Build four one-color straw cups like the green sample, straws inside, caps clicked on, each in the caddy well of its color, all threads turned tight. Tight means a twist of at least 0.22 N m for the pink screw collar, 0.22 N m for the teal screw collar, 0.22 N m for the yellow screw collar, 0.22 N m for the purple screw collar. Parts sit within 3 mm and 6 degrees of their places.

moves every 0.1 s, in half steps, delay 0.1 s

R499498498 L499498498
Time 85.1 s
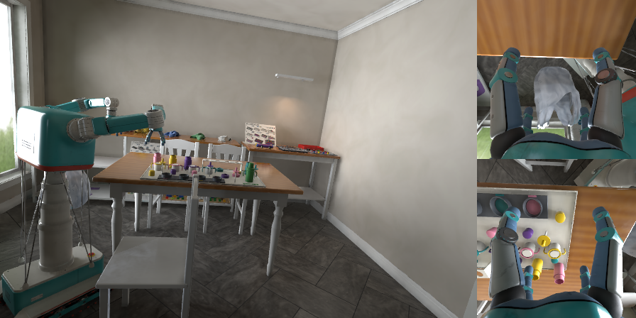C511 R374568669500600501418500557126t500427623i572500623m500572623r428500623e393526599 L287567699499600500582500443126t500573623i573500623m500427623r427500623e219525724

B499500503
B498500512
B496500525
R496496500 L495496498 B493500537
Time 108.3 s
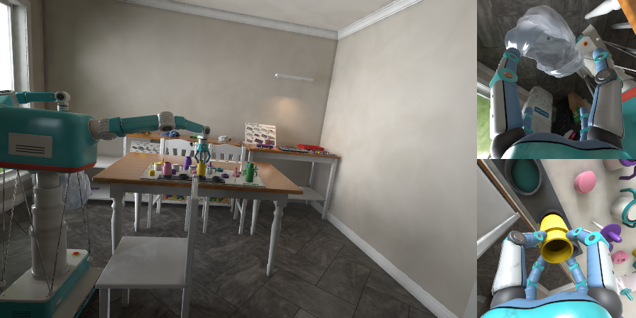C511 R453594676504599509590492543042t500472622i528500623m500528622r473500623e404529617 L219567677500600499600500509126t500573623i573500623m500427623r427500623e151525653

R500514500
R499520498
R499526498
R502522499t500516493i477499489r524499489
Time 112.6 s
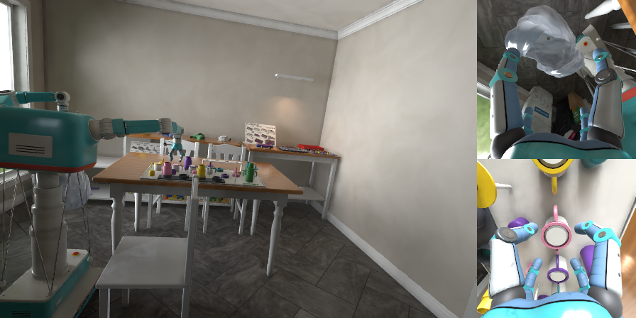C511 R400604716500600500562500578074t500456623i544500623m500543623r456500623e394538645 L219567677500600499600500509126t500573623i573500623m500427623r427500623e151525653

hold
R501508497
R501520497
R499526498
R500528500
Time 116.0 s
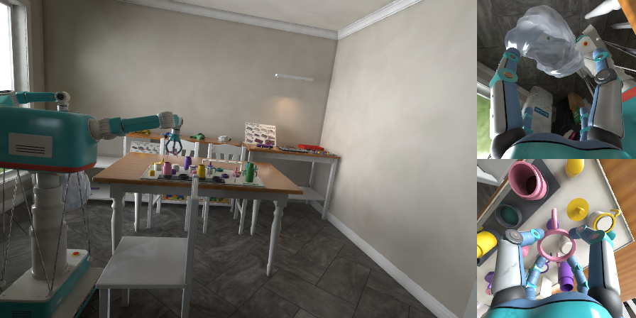C511 R398585692494600496469502595053t500467622i533500622m500533622r467500622e402528624 L219567677500600499600500509126t500573623i573500623m500427623r427500623e151525653

R497488431502414512500
R497496431504414511500
R497508431505418513500
R496528439504428511500
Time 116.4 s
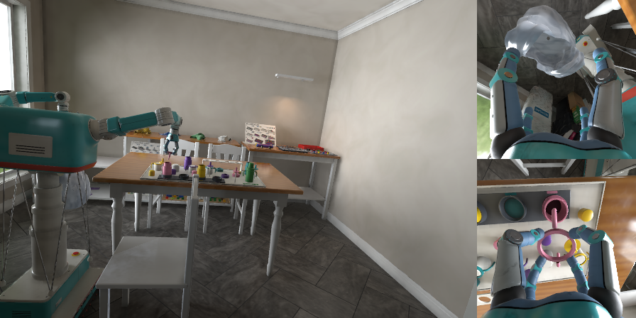C511 R398584677489599493418495557053t500467622i533500622m500533622r467500622e403522610 L219567677500600499600500509126t500573623i573500623m500427623r427500623e151525653

R496544452504442509500e501496470
R500544472502466506500
R500532489
R500516496500498500500
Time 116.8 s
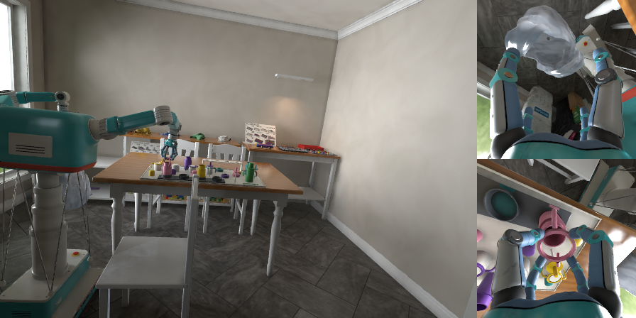C511 R397593668487599491404489524053t500467622i533500622m500533622r467500622e403520603 L219567677500600499600500509126t500573623i573500623m500427623r427500623e151525653

hold
hold
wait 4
R502504499
R504508500
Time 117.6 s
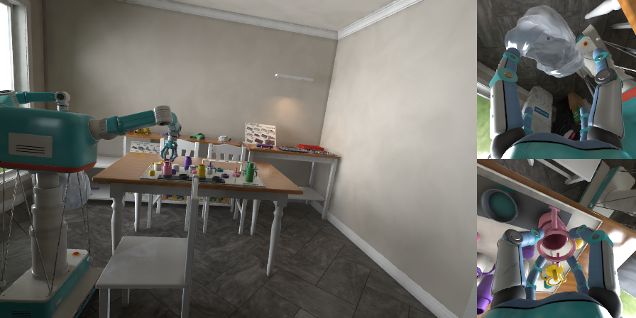C511 R397594668487599491404489524053t500467622i533500622m500533622r467500622e403520603 L219567677500600499600500509126t500573623i573500623m500427623r427500623e151525653

R506510500
R504508499
R501506497
R499506498
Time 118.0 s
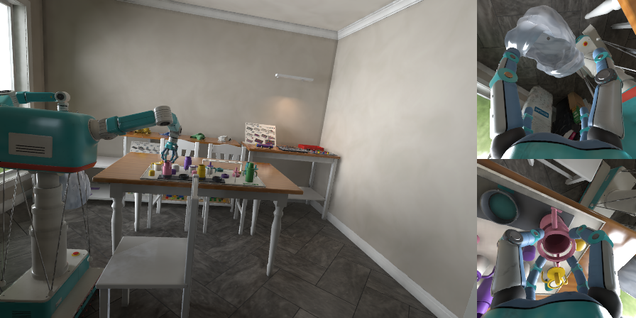C511 R398597668487599491404489524053t500467622i533500622m500533622r467500622e403521604 L219567677500600499600500509126t500573623i573500623m500427623r427500623e151525653

R497504497
R494502496502500499500
R496500495506500493500
R496500495509500486500
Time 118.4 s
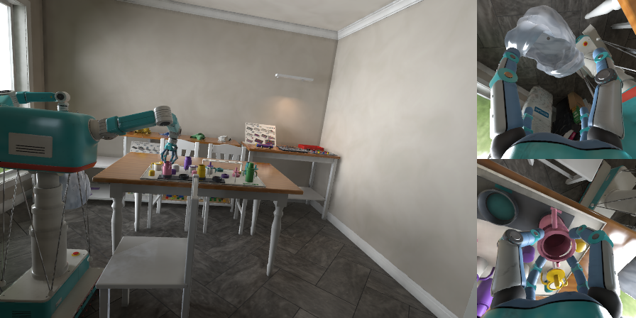C511 R397598668488599492403490524053t500467622i533500622m500533622r467500622e403520603 L219567677500600499600500509126t500573623i573500623m500427623r427500623e151525653

R497500497511500483500
R499500498511500485500
R499500498507500491500
hold
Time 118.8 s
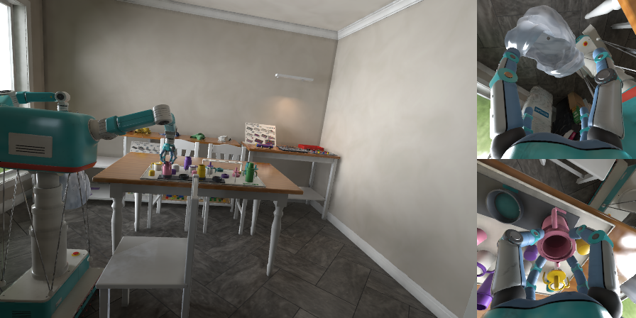C511 R397599668498600499403498524053t500467622i533500622m500533622r467500622e403519600 L219567677500600499600500509126t500573623i573500623m500427623r427500623e151525653

hold
R500506500
R502516499
R502520499
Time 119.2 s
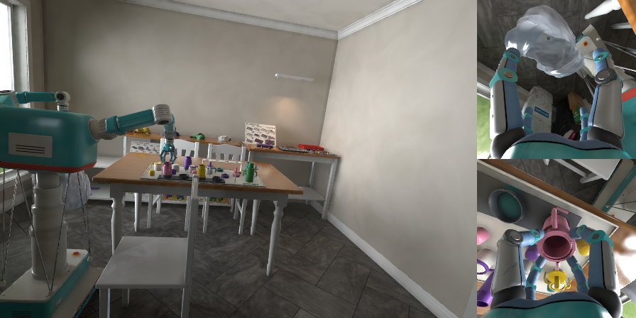C511 R397600668500600500403499524053t500467622i533500622m500533622r467500622e402519600 L219567677500600499600500509126t500573623i573500623m500427623r427500623e151525653

R502516499
hold
Rr531500487
R499498498
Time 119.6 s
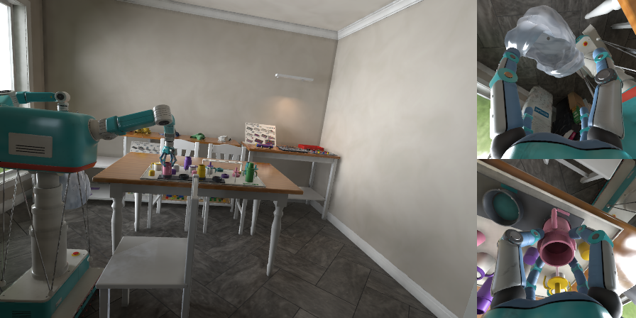C511 R397603668499600500403499524053t500467622i533500622m500533622r467500622e403520602 L219567677500600499600500509126t500573623i573500623m500427623r427500623e151525653

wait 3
Rt500511497i483500495m500483495r517500495
Rt500499500i499500500m500499500r501500500
Rt500498500i501500500m500501500r499500500
Rt500498500i502500500m500503500r498500500
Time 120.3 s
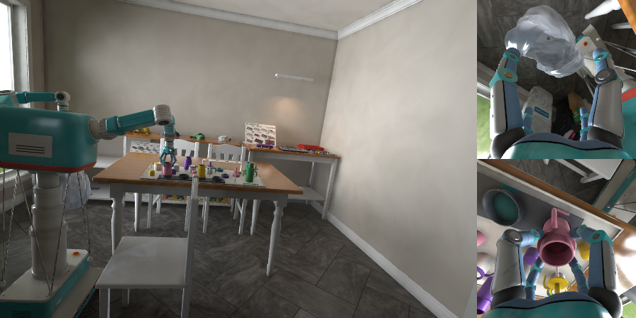C511 R397603668499600500403499524056t500465623i535500623m500534623r466500623e403520602 L219567677500600499600500509126t500573623i573500623m500427623r427500623e151525653

Rt500497500i503500500m500503500r497500500
Rt500492500i508500500m500508500r492500500
Ri508500500r492500500
Rm500506500
hold
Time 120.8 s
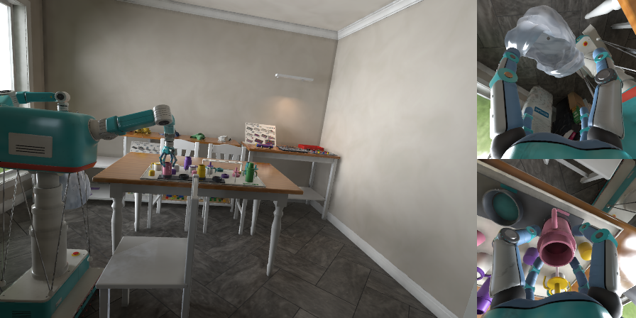C511 R397603668499600500403499524071t500457623i542500623m500542623r458500623e403520602 L219567677500600499600500509126t500573623i573500623m500427623r427500623e151525653

hold
hold
hold
R500482500
R500462500
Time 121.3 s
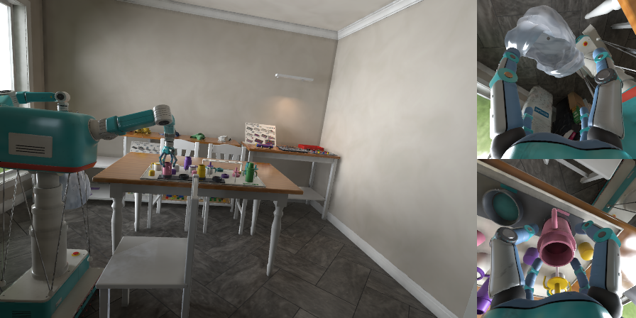C511 R397603668499600500403499524074t500456623i544500623m500543623r456500623e403520602 L219567677500600499600500509126t500573623i573500623m500427623r427500623e151525653

R495440508500502500500
R486430520500506500500
R468450549499514498500
R450480575500522500500
